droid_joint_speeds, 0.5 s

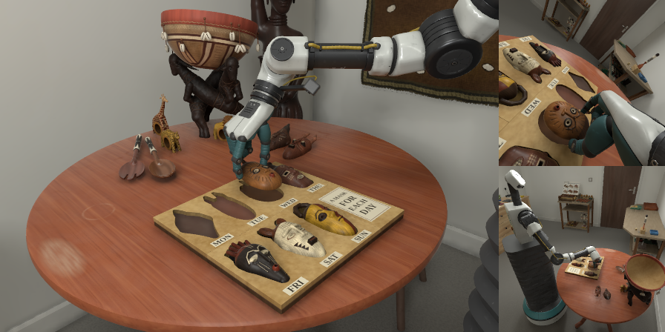R joints 14 33 77 61 -67 -51, 475 -394 66, 2 2 -100, 78 63 2, 35, tips 15 11 124, 15 78 125, 7 45 62, -10 43 56, -22 42 51. Torso joints 422. Base. Camera 526 381 436, -6 -90 -42, -100 8 -4

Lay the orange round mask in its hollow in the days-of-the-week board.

[0.01, -0.01, -0.04, 0.01, 0.01, -0.05, 0.79, 0.000, 0.000, 0.000, 0.000, 0.000, 0.000, 0.000, 0.000, 0.000, 0.000, 0.000, 0.000, 0.000, 0.000, 0.000, 0.000, 0.000, 0.000, 0.000]
